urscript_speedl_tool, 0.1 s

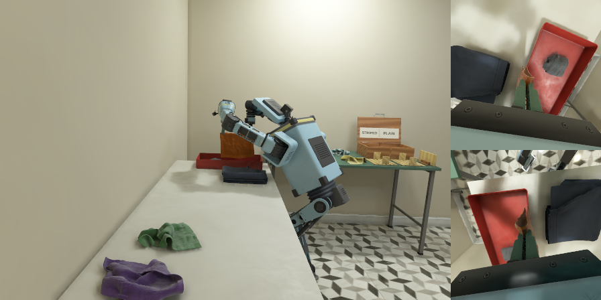R 193 317 2364, 1 100 0, 9 0 -100, 3. L -10 317 2347, -11 99 -3, -9 2 100, 4. Base. Camera 597, 0 19 98, 100 -3 0

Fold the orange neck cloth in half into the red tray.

speedl(in_tool([0.000, 0.000, 0.000, 0.00, 0.00, 0.00]), a=5) # right
rq_move(255) # right
speedl(in_tool([0.000, 0.000, 0.000, 0.00, 0.00, 0.00]), a=5) # left
rq_move(240) # left
set_base([0.017, -0.133, -0.26])
